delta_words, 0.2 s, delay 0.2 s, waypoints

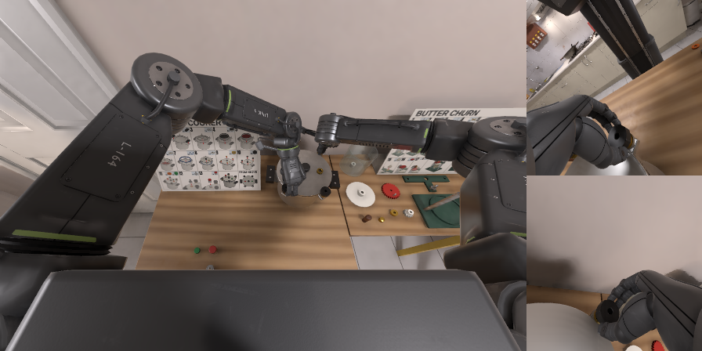R 222 511 435, 0 100 0, 58 0 81, 28, tips 13 19 105, 20 60 105, 5 59 105, -8 35 50, -18 34 45. L 76 510 272, 0 100 0, -31 0 95, 26, tips 10 -21 104, 19 -60 105, 5 -59 104, -9 -36 48, -19 -35 44. Base. Head 0 58. Camera 679, 0 85 53, 100 0 0

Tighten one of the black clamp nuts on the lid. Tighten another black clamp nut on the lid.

R left 1 ccw 3 close 1t500500500i500501500m500501500r500500500l501499500 L left 1 ccw 3 close 1t500500500i500500500r500499499l500500500 B501500500 E501500
